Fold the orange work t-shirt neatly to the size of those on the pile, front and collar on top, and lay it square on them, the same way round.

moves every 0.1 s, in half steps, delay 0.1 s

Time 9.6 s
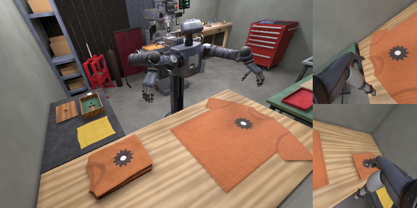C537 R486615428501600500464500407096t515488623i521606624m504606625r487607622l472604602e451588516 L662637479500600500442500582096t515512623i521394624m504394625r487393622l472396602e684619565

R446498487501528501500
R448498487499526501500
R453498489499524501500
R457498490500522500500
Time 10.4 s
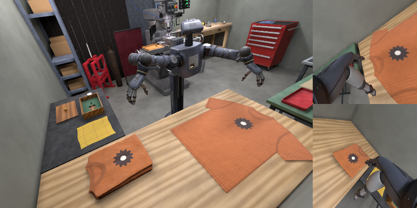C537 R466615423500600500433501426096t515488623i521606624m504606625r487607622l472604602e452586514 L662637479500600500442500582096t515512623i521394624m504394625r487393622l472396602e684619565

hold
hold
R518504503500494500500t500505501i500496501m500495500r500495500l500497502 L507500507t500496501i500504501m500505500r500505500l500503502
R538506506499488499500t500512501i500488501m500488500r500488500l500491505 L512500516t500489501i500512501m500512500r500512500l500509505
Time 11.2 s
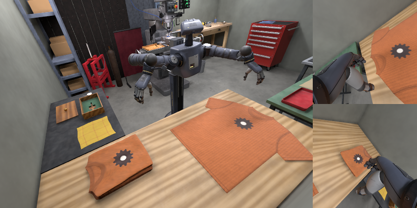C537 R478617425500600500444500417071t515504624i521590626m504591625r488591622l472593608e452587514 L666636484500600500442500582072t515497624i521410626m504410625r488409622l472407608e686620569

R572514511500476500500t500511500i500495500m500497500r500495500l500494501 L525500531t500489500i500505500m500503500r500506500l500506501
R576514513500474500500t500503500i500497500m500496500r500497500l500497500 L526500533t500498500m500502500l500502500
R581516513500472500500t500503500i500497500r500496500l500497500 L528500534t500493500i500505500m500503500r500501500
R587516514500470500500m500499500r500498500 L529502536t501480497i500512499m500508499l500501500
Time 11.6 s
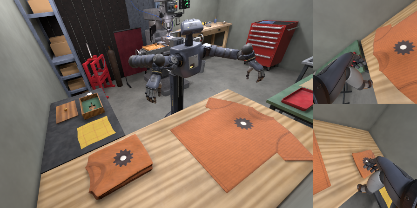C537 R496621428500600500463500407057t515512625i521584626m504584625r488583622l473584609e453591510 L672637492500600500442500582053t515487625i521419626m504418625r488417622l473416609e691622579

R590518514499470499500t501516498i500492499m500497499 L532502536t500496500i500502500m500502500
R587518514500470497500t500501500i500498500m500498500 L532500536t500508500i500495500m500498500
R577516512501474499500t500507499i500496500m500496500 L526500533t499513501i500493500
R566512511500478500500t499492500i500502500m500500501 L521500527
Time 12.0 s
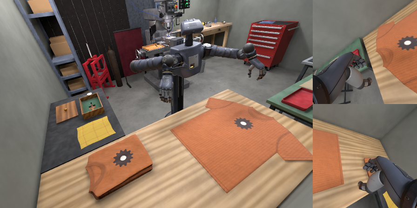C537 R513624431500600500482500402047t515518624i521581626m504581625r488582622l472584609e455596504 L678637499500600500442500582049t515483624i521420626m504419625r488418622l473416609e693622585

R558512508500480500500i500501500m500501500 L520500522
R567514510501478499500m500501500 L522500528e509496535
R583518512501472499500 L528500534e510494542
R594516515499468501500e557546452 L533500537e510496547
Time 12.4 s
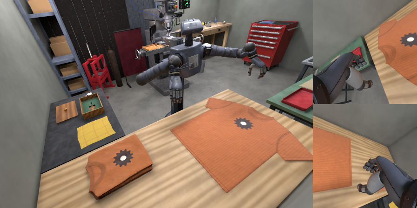C537 R528627433501600500499500400053t515513624i521581626m504581625r488582622l472584609e464618490 L683637505500600500442500582054t515488624i521419625m504418625r488418622l472416609e695623593

R595516517499468501500e551528460 L533500540
R593516517500470500500 L532500539
R587518514501470499500 L529500536
R583518512501472499500 L528500534
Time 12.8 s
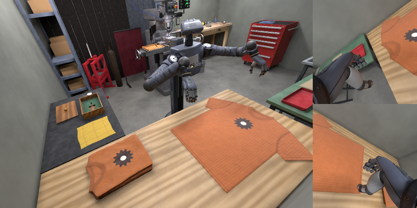C537 R548631436500600500523500403054t515513624i521582626m504581625r488582622l472584609e477626480 L690637513500600500442500582054t515488624i521419625m504418625r488418622l472416609e697622603

R580516512499474499500 L526500533
R576514513499474499500 L525500531
R570514513500476500500 L524502530
R565514510500478500500 L524500527
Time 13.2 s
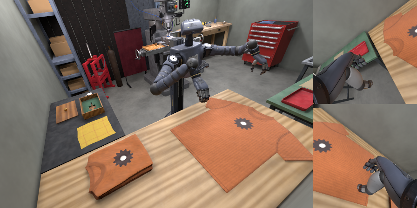C537 R566634439500600500542500409054t515513624i521582626m504581625r488582622l472584609e489632474 L696637520500600500442500582054t515488624i521419625m504418625r488418622l472416609e698622612

R559512509499480499500 L521500524
R553510509500482497500 L517500522
R545508508501484499500 L514500519
R529506506500490500500 L511498512
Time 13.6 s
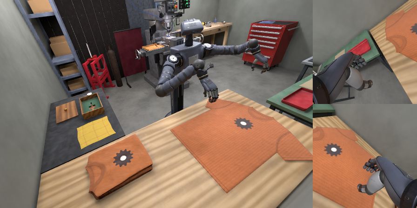C537 R578637441501600500555500417054t515513624i521582626m504581625r488582622l472584609e499635471 L700637526500600500442500582054t515488624i521419625m504418625r488418622l472416609e698621618

hold
hold
hold
hold
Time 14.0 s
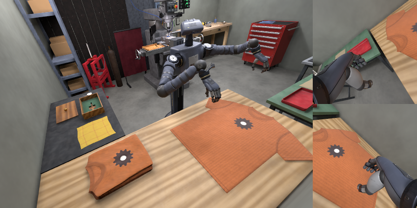C537 R581637441501600500558500418054t515513624i521582626m504581625r488582622l472584609e501636471 L701637527500600500442500582054t515488624i521419625m504418625r488418622l472416609e697621620

hold
B500500499
B500500495
B500500489
B500500481
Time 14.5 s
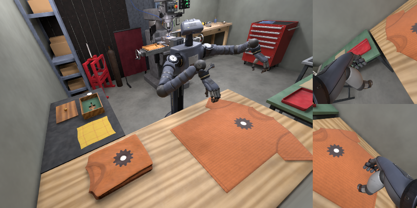C537 R579637441501600500556500417054t515513624i521582626m504581625r488582622l472584609e500636472 L700637525500600500443500582054t515488624i521419625m504418625r488418622l472416609e698621618

B500500474
R499500499 L499500499 B500500467
B500500460
R497498500 L499500499 B500500454
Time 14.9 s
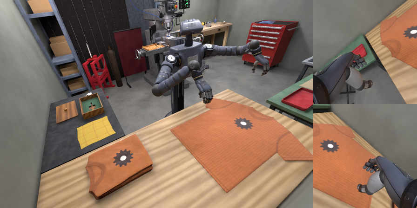C537 R564637440500600500548500412054t515513624i521582626m504581625r488582622l472584609e488636478 L693637511500600500452500588054t515488624i521419625m504418625r488418622l472416609e699621604

B500500449
R497500500 L497500500 B500500444
B500500438
B500500434
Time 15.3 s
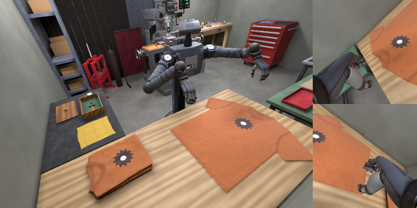C537 R541637441500600500535500406054t515513624i521582626m504581625r488582622l472584609e474636488 L679637492500600500465500594054t515488624i521419625m504418625r488418622l472416609e700621587

L499498499500502500500 B500500430
B500500426
B500500423
R499500501 L499500501 B500500421
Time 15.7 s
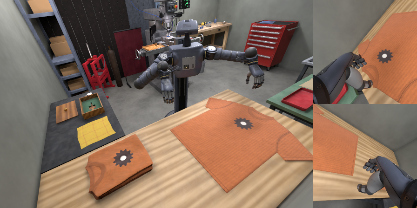C537 R508637449500600500513500401054t515513624i521582626m504581625r488582622l472584609e454636508 L654637468500600500487500599054t515488624i521419625m504418625r488418622l472416609e695621557

B500500419
B500500417
B500500417
B500500417
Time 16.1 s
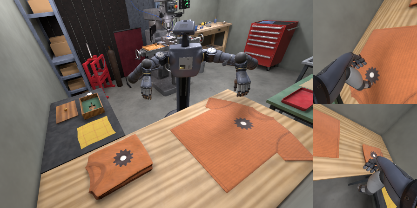C537 R474637466500600500488500401054t515513624i521582626m504581625r488582622l472584609e436636537 L620637449500600500512500599054t515488624i521419625m504418625r488418622l472416609e682621525

B500500417
B500500418
B500500421
B500500424
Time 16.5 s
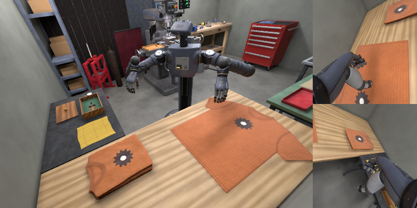C537 R442637495500600499461500408054t515513624i521582626m504581625r488582622l472584609e425636578 L578637438500600500539500592054t515488624i521419625m504418625r488418622l472416609e655621490

B500500427
B500500430
B500500434
B500500439
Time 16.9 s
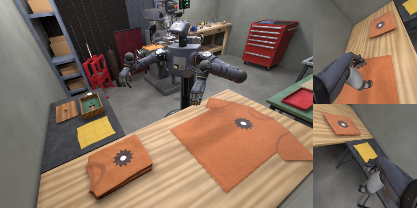C537 R425637519500600499444500417054t515513624i521582626m504581625r488582622l472584609e424636601 L548637437500600500556500583054t515488624i521419625m504418625r488418622l472416609e637621476

B500500444
R501498499 L503500500 B500500450
B500500456
R501500499 B500500462
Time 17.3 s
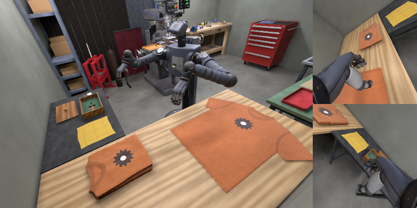C537 R414637545500600499430499428054t515513624i521582626m504581625r488582622l472584609e429636628 L520637442500600500570500571054t515488624i521419625m504418625r488418622l472416609e611621463

L501500499 B500500468
R501500499 B500500475
B500500482
R502498496 L504500499500498500500 B500500490
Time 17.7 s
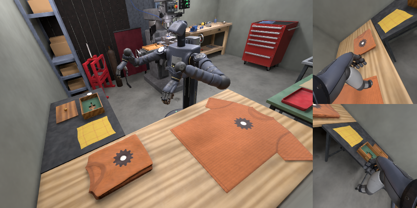C537 R411637557500600499425500434054t515513624i521582626m504581625r488582622l472584609e432636639 L508637446500600500576500565054t515488624i521419625m504418625r488418622l472416609e600621459

B501500496
R501500499 B509500500
B523500501
B538500501
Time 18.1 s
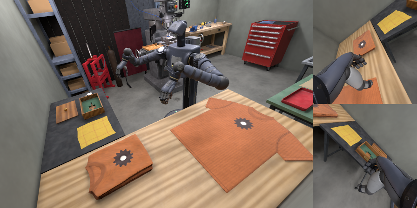C537 R408636555499600499424499435054t515513624i521582626m504581625r488582622l472584609e429636636 L505636444500600500576501565054t515488624i521419625m504418625r488418622l472416609e596621456

B549500501
B555500500
B557500500
B555500500
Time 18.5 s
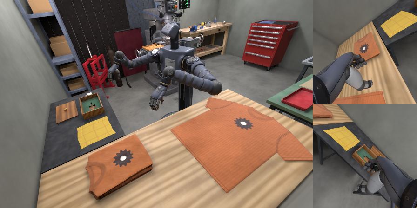C537 R392637541500600499424500435054t515513624i521582626m504581625r488582622l472584609e416636625 L488637430500600500576500565054t515488624i521419625m504418625r488418622l472416609e584621445

B548500501
B537500501
B523500500
B509500501
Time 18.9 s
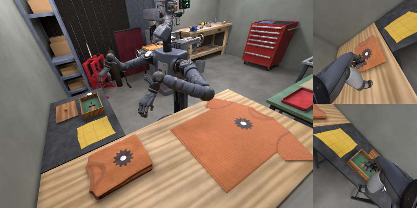C537 R376638527500600500424500435054t515513624i521582626m504581625r488582622l472584609e398636610 L473638416501600501575499566054t515488624i521419625m504418625r488418622l472416609e566621430

R507494507 B501500504
B499500511
B499500520
L499502496 B500500528
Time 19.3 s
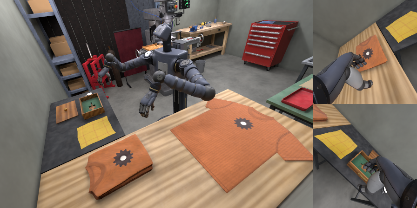C537 R378637524500600499426499432054t515513624i521582626m504581625r488582622l472584609e397636606 L478637415500600500573500568054t515488624i521419625m504418625r488418622l472416609e570621431

R500500494 B501500535
B500500541
L503500500 B500500547
B500500553
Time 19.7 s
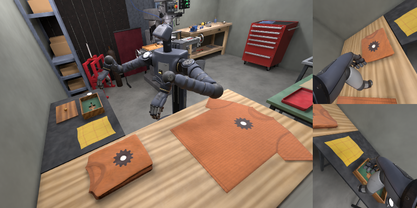C537 R384637505500600499435500424054t515513624i521582626m504581625r488582622l472584609e393636589 L497637410500600500565500576054t515488624i521419625m504418625r488418622l472416609e586621438

L501500499 B500500560
L501500499 B500500565
R501500499 B500500569
R503500500 B500500573
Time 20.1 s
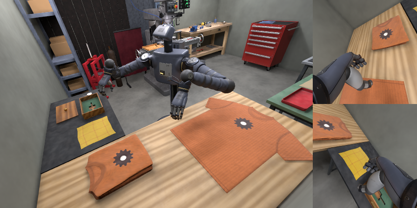C537 R398637478500600499451500413054t515513624i521582626m504581625r488582622l472584609e390636563 L528637407500600500548500588054t515488624i521419625m504418625r488418622l472416609e610621452

R503500500500498500500 B500500576
L501500501 B500500579
B500500581
B500500582
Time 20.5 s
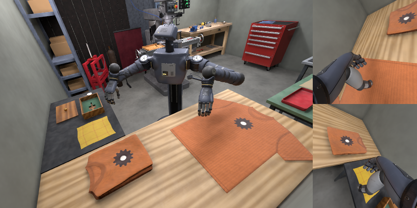C537 R419637454500600500472500404054t515513624i521582626m504581625r488582622l472584609e393636539 L560637411500600500529500596054t515488624i521419625m504418625r488418622l472416609e629621469

B500500583
B500500583
B500500582
B500500580
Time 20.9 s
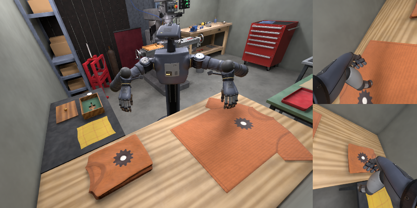C537 R451637430500600500497500400054t515513624i521582626m504581625r488582622l472584609e403636506 L598637425500600500504500600054t515488624i521419625m504418625r488418622l472416609e650621498

B500500577
B500500574
B500500571
B500500566
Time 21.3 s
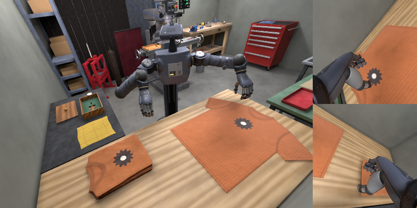C537 R484637417500600500520500402054t515513624i521582626m504581625r488582622l472584609e421636479 L628637446500600500481500598054t515488624i521419625m504418625r488418622l472416609e662621529

B500500561
B500500556
R497500500 B500500550
L499498499 B500500543
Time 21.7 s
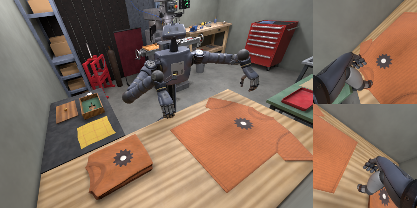C537 R511637411500600500538500407054t515513624i521582626m504581625r488582622l472584609e439636460 L648637466500600500463500593054t515488624i521419625m504418625r488418622l472416609e666621555

R497500500 B500500536
B500500529
L499500499 B500500522
R497500500 B500500515
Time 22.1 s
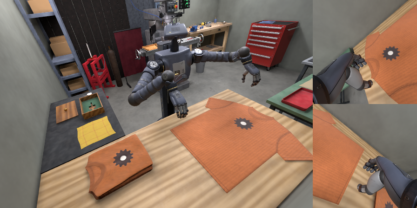C537 R527637411500600500547500412054t515513624i521582626m504581625r488582622l472584609e451636451 L658637479500600500454500589054t515488624i521419625m504418625r488418622l472416609e666621571

R497500500500502500500 L497500497 B500500507
hold
hold
hold
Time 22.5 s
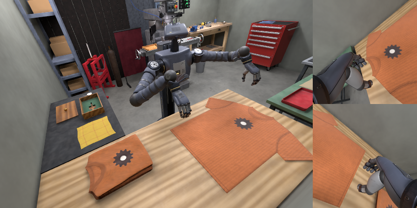C537 R530637411500600500548500412054t515513624i521582626m504581625r488582622l472584609e454636449 L659637481500600500452500588054t515488624i521419625m504418625r488418622l472416609e666621575

hold
R500518500 L501518501
R500540500 L500540500
R500554500 L499556501
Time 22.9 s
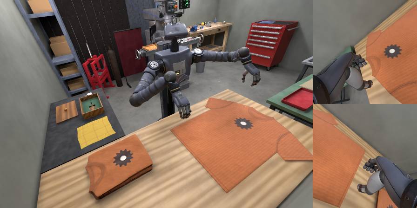C537 R530640411500600500548500412054t515513624i521582626m504581625r488582622l472584609e454636449 L659640482500600500452500588054t515488624i521419625m504418625r488418622l472416609e666622575

R500562500 L499562501
R500570500 L500570503
R500576500 L500576503
R500582500 L500582503
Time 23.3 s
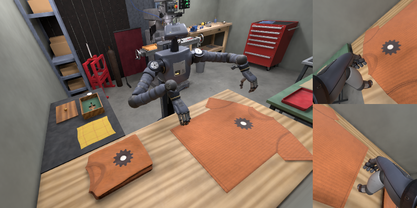C537 R530657410500600500548500412054t515513624i521582626m504581625r488582622l472584609e449643455 L659656482500600500452500588054t515488624i521419625m504418625r488418622l472416609e665627580

R500584500500498500500 L500584503
R500582500 L500582500
R500578500 L500578500500498500500
R500572500 L500572503
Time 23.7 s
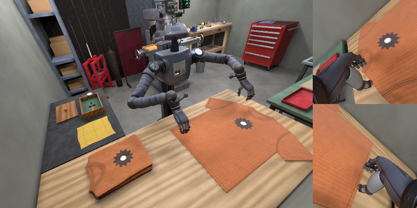C537 R530675410500600500549500413054t515513624i521582626m504581625r488582622l472584609e445649460 L659675482500600500452499588054t515488624i521419625m504418625r488418622l472416609e663632583

R500566500 L500566503e497512508
R500556500 L500556503
R500544500 L500544500
R500524500 L500526500
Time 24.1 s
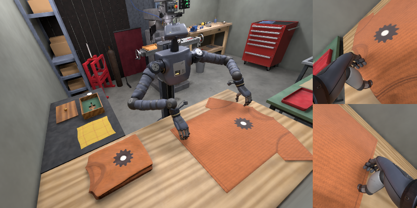C537 R530686410500600500549500413054t515513624i521582626m504581625r488582622l472584609e445653463 L659686483500600500451499587054t515488624i521419625m504418625r488418622l472416609e663634584

R500508500
hold
hold
hold
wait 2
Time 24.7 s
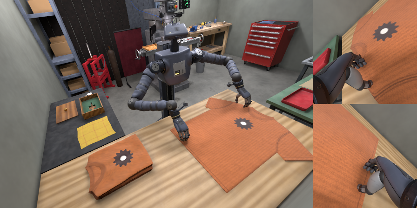C537 R530688410500600500549500413054t515513624i521582626m504581625r488582622l472584609e444654464 L659688483500600500451500587054t515488624i521419625m504418625r488418622l472416609e662635584

R500502500 L500502500
R500504500
hold
R500502500 L500502500
R499502501 L500504500
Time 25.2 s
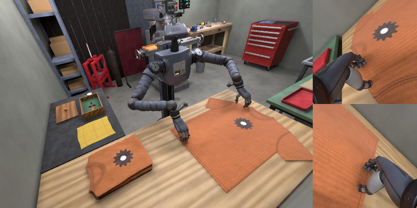C537 R530689410500600500549500413054t515513624i521582626m504581625r488582622l472584609e444654464 L659689483500600500451500587054t515488624i521419625m504418625r488418622l472416609e662636584

R499504501
hold
R500502500 L499502501
R500502500
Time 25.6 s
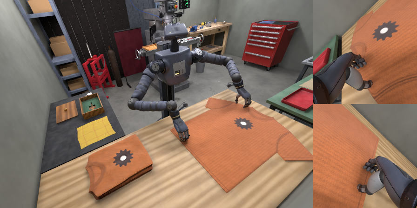C537 R530690410500600500549500413054t515513624i521582626m504581625r488582622l472584609e444654464 L659689482500600500451500587054t515488624i521419625m504418625r488418622l472416609e662636584

R500504500 L500502500
R500506500 L500502500
R500506500 L500504500
R500506500
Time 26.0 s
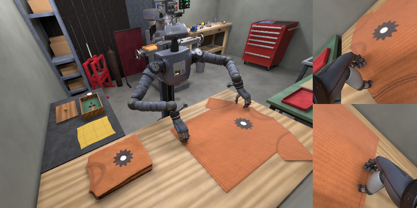C537 R530691410500600500549500413054t515513624i521582626m504581625r488582622l472584609e444655464 L659690483500600500451500587054t515488624i521419625m504418625r488418622l472416609e662636584

R500506500 L500502500
R500506500 L500502500
R500506500
R500506500501500501500t501500501 L499502499
hold
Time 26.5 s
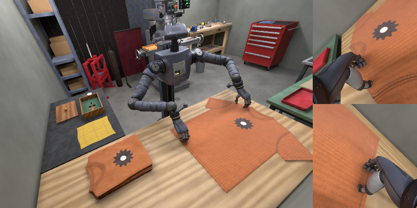C537 R530691410501600500549499413054t514512624i521581626m504581625r488582622l472584609e444655464 L659690483500600500451500587054t515488624i521419625m504418625r488418622l472416609e662636584

hold
Rm500501500
L500502500
L500506500
Rt501500500m500501501 L500508500
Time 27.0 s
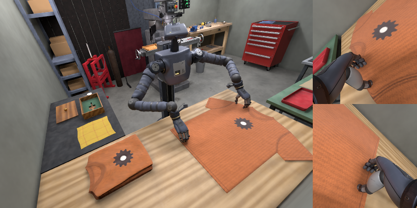C537 R530691410500600500549500413054t515512625i521581626m504581625r488582622l472584609e445655464 L659691483500600500451500587054t515488624i521419625m504418625r488418622l472416609e662637583

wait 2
R500508500 L501504499
Ri500501499m500502500
L500504500
L500506500m500500501
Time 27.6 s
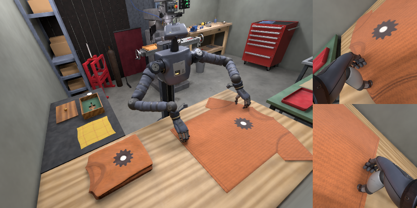C537 R530691410500600500549500413054t515512625i521581625m504581625r488582622l472584609e445655464 L659691483500600500451500587054t515488624i521419625m504418625r488418622l472416609e662637583

hold
Ri500500501
hold
Rt502500499m499502501
hold
Lt501500500
Rt500505501i500495500m500496501r500495500l500496500 Lt500495500i500505500m500505500r500505500l500504500
Rm500495500
Rt499505500i500495500m500495500r500495500l500496500 Lt500495500i500505500m500505500r500505500l500504500
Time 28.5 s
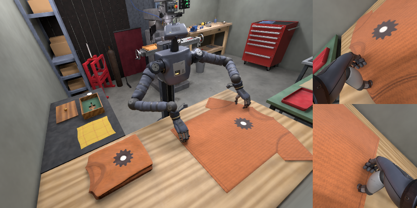C537 R530691410500600499549499413050t516514624i521579626m504580625r488579622l472581609e445655464 L659691482500600500451500587051t515486624i521421625m504420625r488421622l472419609e662637584

Rt499505500i500495500m500495500r500495500l500496500 Lt500496500i500505500m500505500r500505500l500504500
Ri500495500m500495500r500495500l500496500 Lt500496500i500505500m500505500r500505500l500504500
R499510501t500504500i500494500m500495500r500495500l500496500 Lt500496500i500505500m500505500r500505500l500504500
Rt500505500i500494500m500495500r500495500l500496500 Lt500496500i500505500m500505500r500505500l500504500
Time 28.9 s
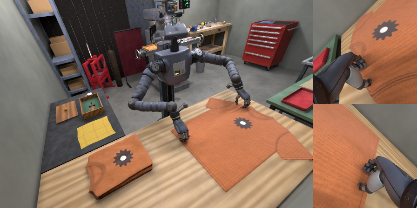C537 R530691410500600500549500413042t515517625i521575626m504575625r488574622l472577609e445655464 L659691482500600500451500587042t515483624i521425625m504425625r488426622l472423609e662637584

R499508501i500494500m500495500r500495500l500495500 Lt500495500i500505500m500505500r500505500l500504500
Rt500505500i500494500m500495500r500495500l500495500 Lt500495500i500505500m500505500r500505500l500504500
Rt500506500i500494500m500495500r500495500l500495500 Lt500495500i500505500m500505500r500505500l500505500
R500510500t500506500i500493500m500495500r500495500l500495500 L500504500t500494500i500505500m500505500r500505500l500505500
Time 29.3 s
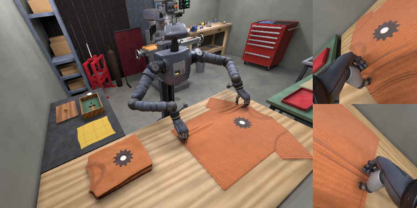C537 R530691410500600500549500413033t515520625i521569626m504569625r488567622l472571609e445655464 L659691482500600500451500587033t515479625i521430625m504431625r488433622l472428609e662637583

Rt500506499i500493499m500495500r500495500l500495500 Lt500494500i500505500m500505500r500505500l500505500
Rt500507499i500493499m500495500r500495500l500494500 L501506499t500494500i500505500m500505500r500505500l500506500
Rt500506500i500493500m500495500r500494500l500494500 Lt500494500i500506500m500505500r500505500l500506500
Rm500495500r500494500l500494500 Lt500494500i500506500m500505500r500505500l500506500
